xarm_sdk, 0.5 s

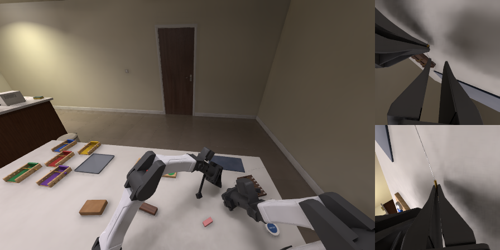R 380 -205 19, 65 40 -65, -55 -34 -76, 3. L 384 -144 44, 12 -74 -67, 74 51 -43, 18. Camera -69 5 672, 87 5 -48, 5 -100 0
right.set_servo_cartesian([380.0, -204.5, 19.4, -130.6, 0.0, -58.3])
right.set_gripper_position(31)
left.set_servo_cartesian([384.5, -143.6, 44.4, -147.0, 37.5, 146.0])
left.set_gripper_position(204)

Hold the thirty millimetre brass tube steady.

right.set_servo_cartesian([379.9, -204.2, 19.4, -130.6, 0.0, -58.2])
right.set_gripper_position(17)
left.set_servo_cartesian([373.8, -151.9, 28.8, -148.9, 33.7, 143.0])
